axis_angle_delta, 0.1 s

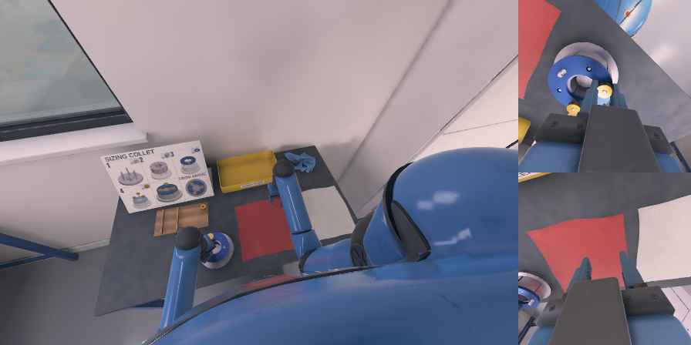R 430 -259 117, 0 1 -100, -15 -99 -1, 54. L 331 103 78, 0 0 -100, -32 95 0, 25. Base. Camera 98 -28 876, 54 -22 -81, -38 -92 0

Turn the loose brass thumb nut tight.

left position: -0.1 0.0 0.1; rotation: 0.00 0.00 -1.00 3.0; gripper: 1.8
base: 0.0 0.0 0.0
